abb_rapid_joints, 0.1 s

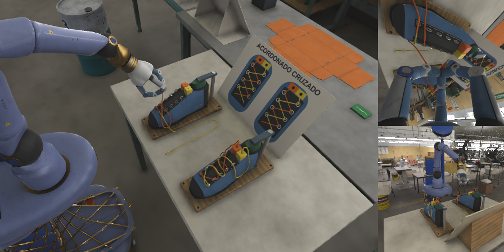R joints 33 6 49 120 -52 37 61, 538 8 202, 55 -28 -78, 80 -8 60, 0, tips 0 -10 133, 9 5 132, -3 3 133. Torso joints 453. Base. Camera 282 -612 856, 31 53 -79, 86 -51 0
MoveAbsJ [33.2,5.5,48.6,119.7,-51.8,37.2,61.4], vmax, fine, tool0;
g_MoveTo 0.4;
Set_thumb [0.0,-10.2,132.8];
Set_index [8.9,5.3,132.2];
Set_middle [-2.9,2.8,132.7];
Set_torso [452.9];
Set_base [0.0,0.0,0.0];

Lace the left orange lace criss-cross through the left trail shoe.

MoveAbsJ [29.0,9.2,46.1,122.9,-64.7,36.1,78.7], vmax, fine, tool0;
g_MoveTo 0.5;
Set_thumb [0.0,-6.7,130.8];
Set_index [5.0,3.2,129.4];
Set_middle [0.9,-0.4,128.9];
Set_base [0.0,-0.1,0.0];
